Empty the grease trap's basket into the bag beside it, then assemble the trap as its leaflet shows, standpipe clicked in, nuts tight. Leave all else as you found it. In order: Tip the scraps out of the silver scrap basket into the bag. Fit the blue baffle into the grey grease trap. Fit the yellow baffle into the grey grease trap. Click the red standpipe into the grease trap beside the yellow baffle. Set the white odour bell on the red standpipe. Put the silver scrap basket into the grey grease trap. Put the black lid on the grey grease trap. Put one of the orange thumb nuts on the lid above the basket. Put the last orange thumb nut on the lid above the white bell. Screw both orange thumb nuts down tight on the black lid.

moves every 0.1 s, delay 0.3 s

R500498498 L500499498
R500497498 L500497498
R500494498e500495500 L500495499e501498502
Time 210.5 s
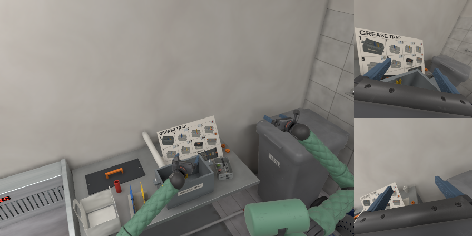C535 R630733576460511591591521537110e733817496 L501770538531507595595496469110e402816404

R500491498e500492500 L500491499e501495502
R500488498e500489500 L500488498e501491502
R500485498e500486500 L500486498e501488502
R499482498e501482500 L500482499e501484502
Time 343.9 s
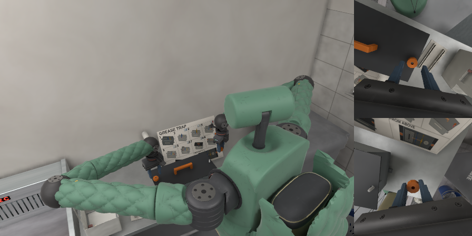C535 R550783560500600500560501580030e670688581 L454776506501600500415500447046e379691408

R475489469
R485502480
R495515491
R499511497
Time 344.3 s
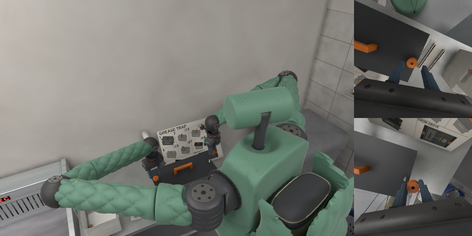C535 R535774544500600499560501580030e650683589 L453776506501600500415501447046e379691408

R501503499500500500500
hold
hold
hold
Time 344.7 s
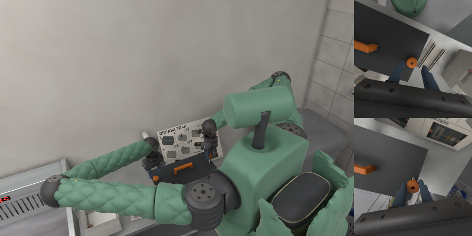C535 R532778540499600499560501580030e642685592 L454776506501600500415501447046e379690409

hold
hold
hold
hold
hold
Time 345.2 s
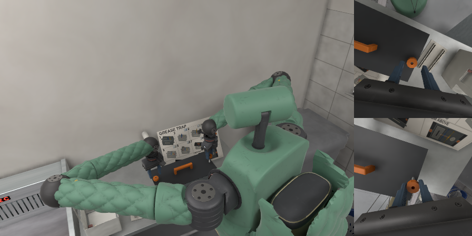C535 R532778540500600499560501580030e641685592 L453776506501600500415501447046e379690409

hold
R500499499
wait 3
R500500499
R500502499
R499504499501500499500
R499504499
R499504499
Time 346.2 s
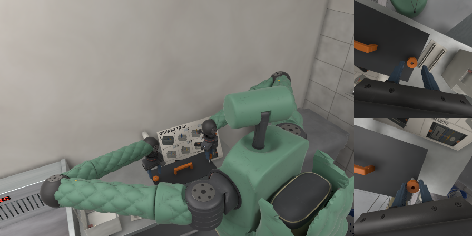C535 R532778541500600499560501580030e642685592 L453776506501600500415501447046e379690409

R500504498
R500504498
R500504499
R500505499
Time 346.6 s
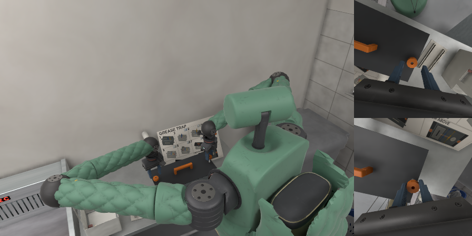C535 R532781541501600500560500580030e640686592 L453776506501600500415501447046e379690409

R500506499
R500499499
hold
hold
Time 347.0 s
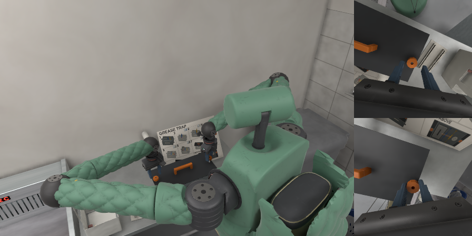C535 R532782541501600500560500580030e639687592 L454776506501600500415501447046e379690409

hold
hold
hold
hold
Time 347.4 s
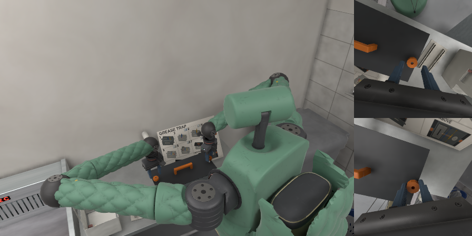C535 R532782541501600499560500580030e639687592 L453776506501600500415501447046e379690409

R500500499
R500503499
R500505499
R500504499
R500504499
R500504499
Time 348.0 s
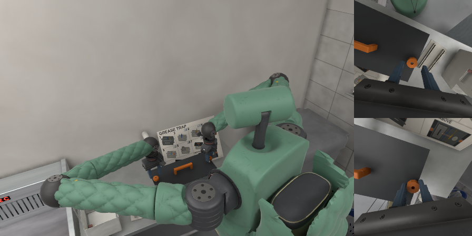C535 R532783541501600500560500580030e639687592 L453776506501600500415501447046e379690409

R500503499
R500503499
hold
hold
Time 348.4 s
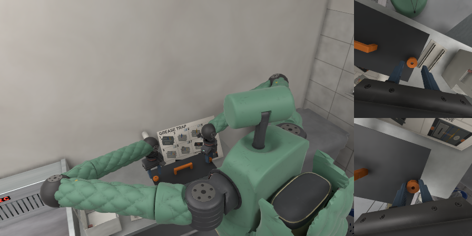C535 R532785541501600499560500580030e639689592 L454776506501600500415501447046e379690409

L501510501
L501520502
L501521501
L500515500
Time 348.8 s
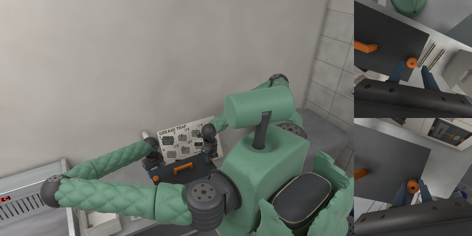C535 R532785541501600499560500580030e639689592 L454776506501600500415501447046e379690409

L500507499
hold
hold
L501499499
